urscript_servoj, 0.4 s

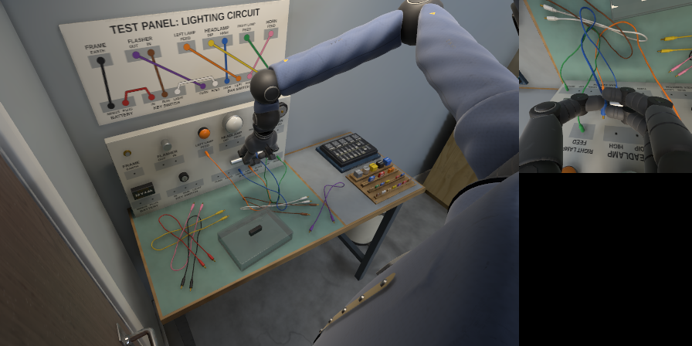R joints 103 42 -117 115 -72 -23 85, 766 -281 211, 35 -17 -92, 25 96 -8, 0, tips 0 -13 159, 15 4 160, -15 10 160. Torso joints 879. Base. Camera 110 247 912, 57 -47 -68, -62 -79 3
servoj([1.7913, 0.7414, -2.0502, 2.0113, -1.2538, -0.3958, 1.4843])
rq_move(255)
set_thumb([0.000, -0.013, 0.159])
set_index([0.015, 0.004, 0.160])
set_middle([-0.015, 0.010, 0.160])
set_torso([0.879])
set_base([0.000, 0.000, 0.0000])

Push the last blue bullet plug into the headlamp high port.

servoj([1.7437, 0.7121, -2.0134, 1.8796, -1.1799, -0.4264, 1.2908])
set_thumb([0.000, 0.000, 0.151])
set_index([0.015, -0.006, 0.154])
set_middle([-0.015, -0.002, 0.154])
set_torso([0.877])
set_base([0.000, 0.000, 0.0003])
